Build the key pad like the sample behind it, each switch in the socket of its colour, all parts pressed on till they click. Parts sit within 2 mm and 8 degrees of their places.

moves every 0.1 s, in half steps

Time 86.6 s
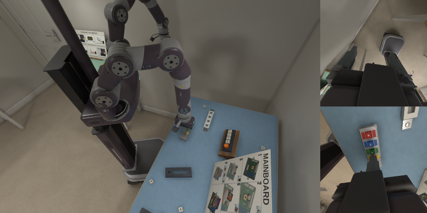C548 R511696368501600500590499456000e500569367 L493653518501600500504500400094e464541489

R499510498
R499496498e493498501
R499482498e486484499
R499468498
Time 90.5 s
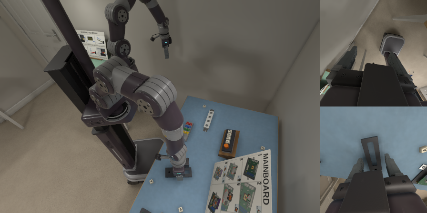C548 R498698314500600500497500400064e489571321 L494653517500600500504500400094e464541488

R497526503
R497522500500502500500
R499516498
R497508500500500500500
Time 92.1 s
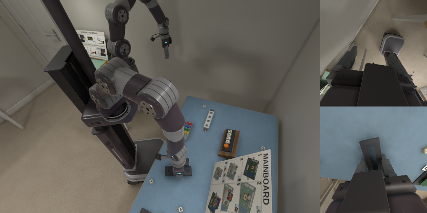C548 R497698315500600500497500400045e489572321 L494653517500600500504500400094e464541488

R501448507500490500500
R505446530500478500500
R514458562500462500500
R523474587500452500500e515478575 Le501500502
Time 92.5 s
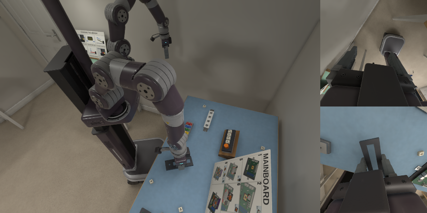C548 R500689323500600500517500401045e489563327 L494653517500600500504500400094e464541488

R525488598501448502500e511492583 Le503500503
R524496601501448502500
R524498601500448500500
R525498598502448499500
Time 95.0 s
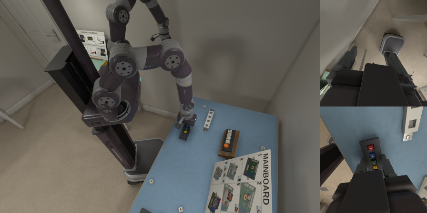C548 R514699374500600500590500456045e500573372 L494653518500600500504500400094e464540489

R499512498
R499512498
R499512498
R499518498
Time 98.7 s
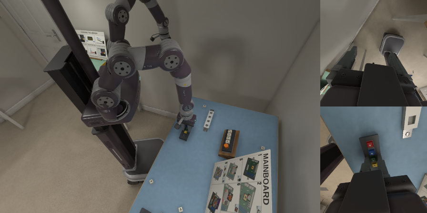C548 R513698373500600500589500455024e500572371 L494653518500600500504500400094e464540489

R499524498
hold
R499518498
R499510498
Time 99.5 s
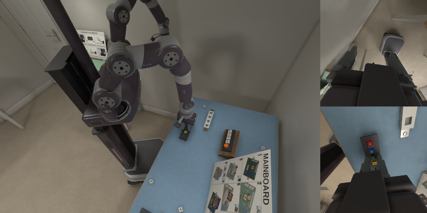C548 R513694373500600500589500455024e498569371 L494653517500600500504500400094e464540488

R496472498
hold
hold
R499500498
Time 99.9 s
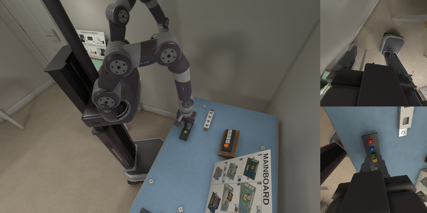C548 R513691373500600500589500455024e497566371 L494653518500600500504500400094e464540489

R499498498
R502492506502510499508
R513482518502530499500
R526480536500550500500
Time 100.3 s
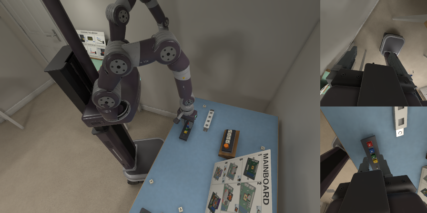C548 R515689376500600500582500443032e496564372 L494653517500600500504500400094e464540489

R539486554501564502500
R547492565503572500500
R552494569503576500500
R552496569503578500500
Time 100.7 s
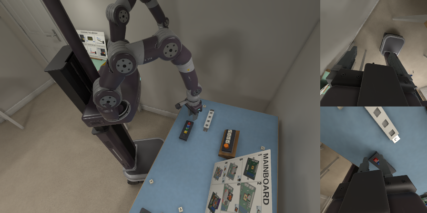C548 R526688389500600500543500410032e497566379 L494653518500600500504500400094e464540488

R549498568503576500500
R548498567502576499500
R549498566500576500500
R551498567503576500500
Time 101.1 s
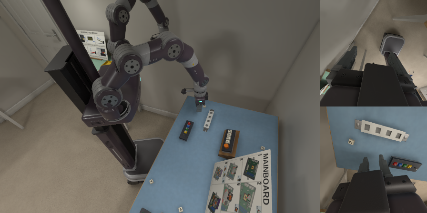C548 R537688403500600499489499401032e499572387 L494653518500600500504500400094e464540488

R551500567503574500500
R549506566503574500500
R544516560502572499500
R533526543502556499500
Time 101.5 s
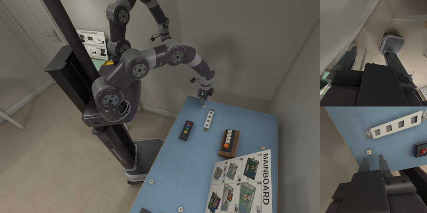C548 R547690417500600499441499419032e502582394 L494653518500600500504500400094e464540488

R518534524502532499500
R507530508502512499500
R500516500502504499500
hold
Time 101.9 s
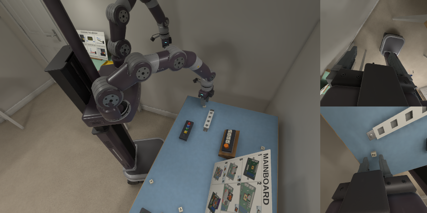C548 R549695419500600500433500426032e503590396 L494653517500600500504500400094e464540488

hold
hold
hold
R498500494
hold
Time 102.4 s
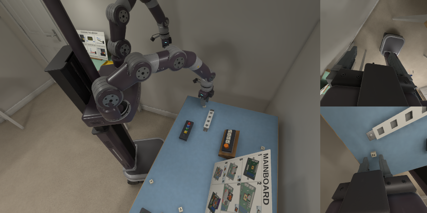C548 R549695418500600500433500425032e503590396 L494653518500600500504500400094e464540488

hold
hold
R500512497500498500500
R502526496
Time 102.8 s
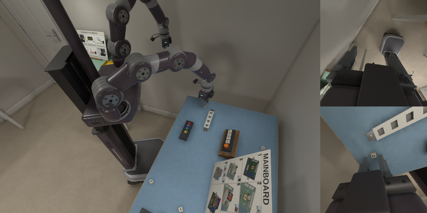C548 R549697418500600500434500425032e503591396 L494653518500600500504500400094e464540488

R502532496500498500500
R500528497
R499522498
R499514498
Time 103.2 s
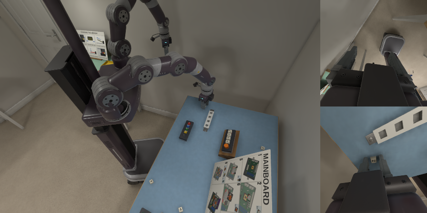C548 R549703418500600500435499424032e504597396 L494653518500600500504500400094e464540488

R499506498
hold
hold
R497498497502500499468
hold
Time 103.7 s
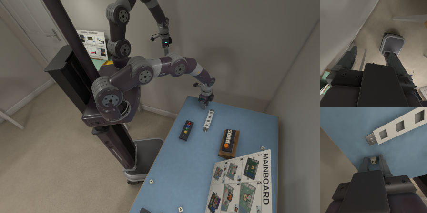C548 R549703418500600500435500424024e504598395 L494653518500600500504500400094e464540488

hold
R499498498
R499494498
R499486498
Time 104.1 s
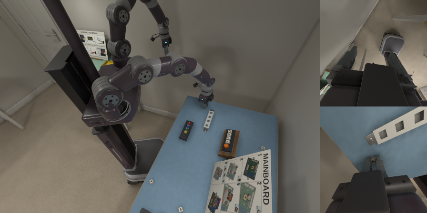C548 R549703418500600500434501424017e504597395 L494653518500600500504500400094e464540488

R499478498
R497470497
R496460495500492500500
R493448492500480500500
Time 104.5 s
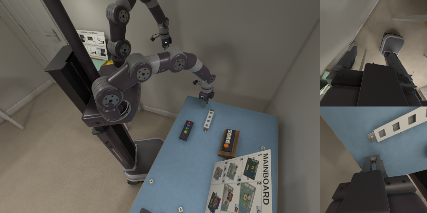C548 R549696418501600501438501422017e503592395 L494653518500600500504500400094e464540488

R484446482498462501500
R471452467498442501500
R459466453500428500500
R454480447499424498500
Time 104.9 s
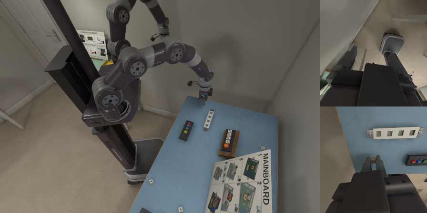C548 R543688411501600501476501403017e501578392 L494653518500600500504500400094e464540488

R451490444497422500500
R451496444497422500500
R453498446498424501500
R453496446498424501500
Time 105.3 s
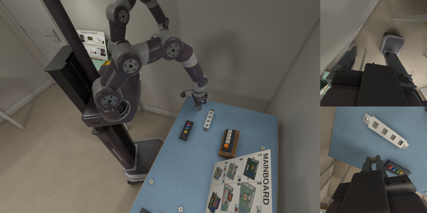C548 R533687400500600501531501405017e499570387 L494653518500600500504500400094e464540489

R453496446499424498500
R451498444499424498500
R451500444497424500500
R454504444497422500500
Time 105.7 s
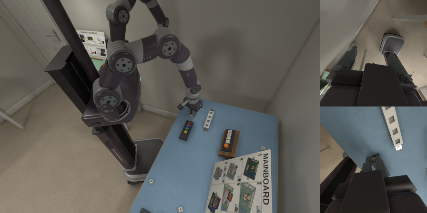C548 R523686389500600500577500436017e496565381 L494653518500600500504500400094e464540489

R462512454500438500500
R472524468500466500500
R484524482498486501500
hold
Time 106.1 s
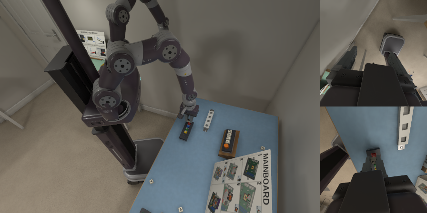C548 R518691383500600500590501456017e497567378 L494653517500600500504500400094e464540489

hold
hold
hold
R499508498
R499516498500500497500
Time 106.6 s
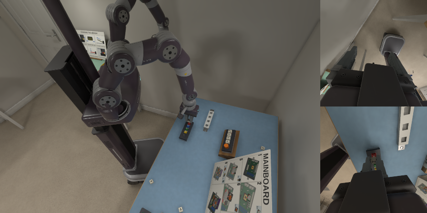C548 R518691383500600500590500456017e497567378 L494653518500600500504500400094e464540489

R499520498
R499518498
R499516498500500500500
R497514497
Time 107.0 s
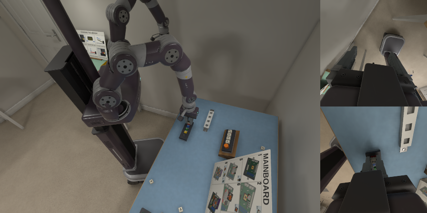C548 R518696383500600500590500456017e499571378 L494653518500600500504500400094e464540489

R500512497
R499512498
R499518498
R497522497
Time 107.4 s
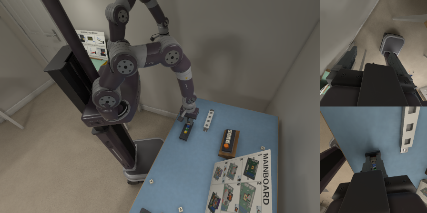C548 R519697383501600500590499456017e499572378 L494653518500600500504500400094e464540489

R497522497
hold
R497510497
R497502497
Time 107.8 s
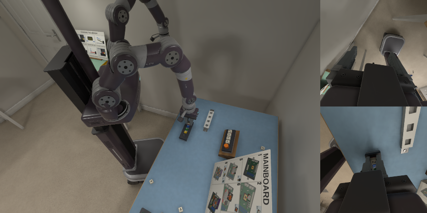C548 R519697384501600500590499456018e499573378 L494654518500600500504500400094e464541489

hold
hold
hold
R497502497500500500515
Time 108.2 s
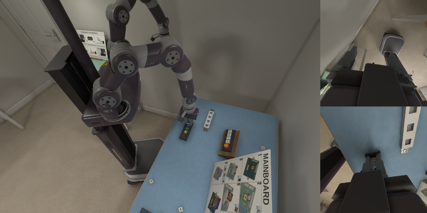C548 R519697384501600500590499456017e499573378 L494653518500600500504500400094e464540489

hold
hold
hold
R499498498
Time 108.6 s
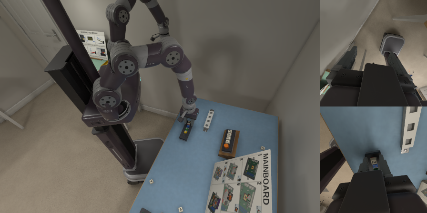C548 R519697383500600500590500456032e499573378 L494653518500600500504500400094e464540489

R499490498
R499480498
R499474498
R496470495500502500500
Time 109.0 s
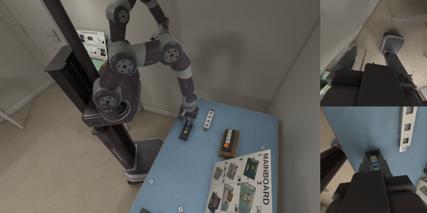C548 R519694383501600500590499455032e498570378 L494653518500600500504500400094e464540489

R483466478500512500500
R470466457500524500500
R454476432501546502500
R442490412501564502500
